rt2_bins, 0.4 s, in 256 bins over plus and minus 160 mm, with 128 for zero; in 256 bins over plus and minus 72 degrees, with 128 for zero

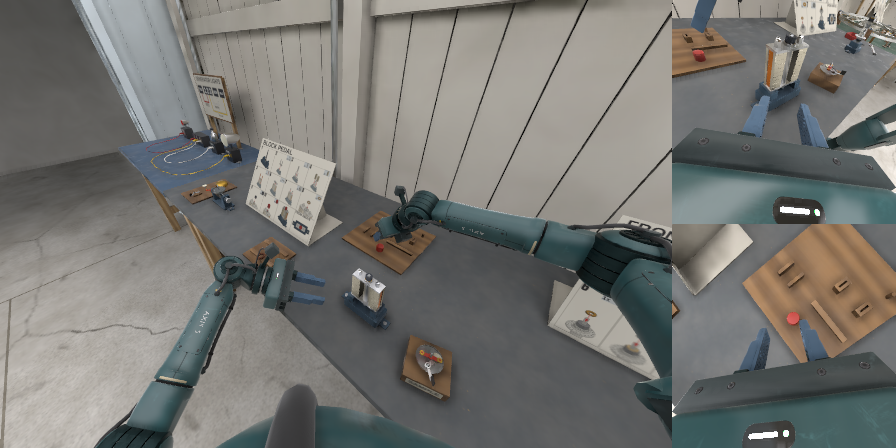R 617 -235 104, 55 12 -83, 21 -98 -1, 43. L 452 -20 91, -12 -93 -34, -99 14 -2, 40. Base. Camera 115 -12 549, 79 -11 -60, -14 -99 0

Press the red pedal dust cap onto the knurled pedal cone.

0 141 121 109 127 124 137 156 128 128 128 128 128 128 162 128 128 128
